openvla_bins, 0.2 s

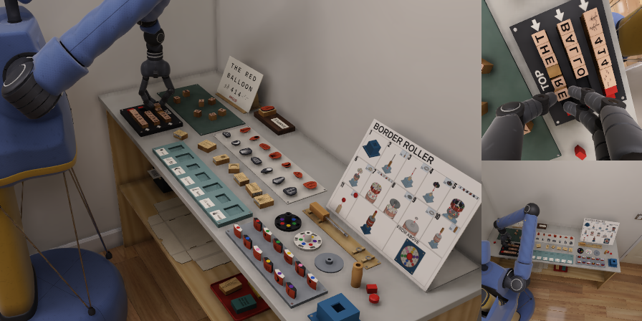R -327 -229 2344, -3 87 48, -100 1 -8, 14, tips 0 -20 176, 15 20 177, -15 14 176. Base. Camera 1065, 0 -85 -52

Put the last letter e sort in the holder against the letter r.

129 131 128 127 128 128 0 128 128 128 128 128 128 128 128 128 128 128 128
